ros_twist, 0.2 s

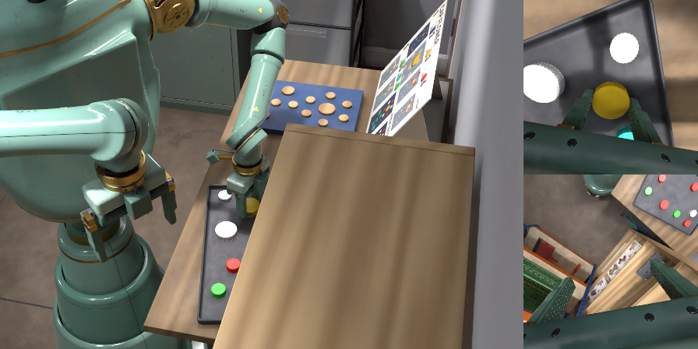R 482 -93 478, 0 0 -100, 0 100 0, 110. L 182 321 20, 0 -1 -100, -35 94 -1, 51. Base. Camera 1225 -389 1348, -58 42 -70, 61 79 -3

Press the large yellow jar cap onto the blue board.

right_twist: {linear: {x: 0.000, y: 0.000, z: 0.000}, angular: {x: 0.00, y: 0.00, z: 0.00}}
right_gripper: {position: 0.110}
left_twist: {linear: {x: 0.001, y: 0.001, z: 0.048}, angular: {x: 0.00, y: 0.00, z: 0.00}}
left_gripper: {position: 0.041}
cmd_vel: {linear: {x: 0.000, y: 0.000}, angular: {z: 0.00}}
